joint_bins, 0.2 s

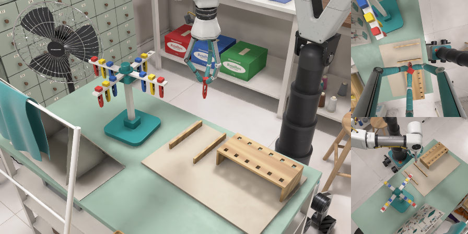R joints 110 37 -110 99 -75 80 91, 496 -97 279, 1 1 -100, -83 56 0, 14, tips 0 -11 198, 13 8 199, -12 7 199. Torso joints 511. Base. Camera 1234 598 907, -52 -60 -61, -74 67 -2

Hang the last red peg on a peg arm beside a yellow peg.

136 153 126 132 127 137 139 0 128 128 128 128 128 128 128 128 128 128 128 128 128
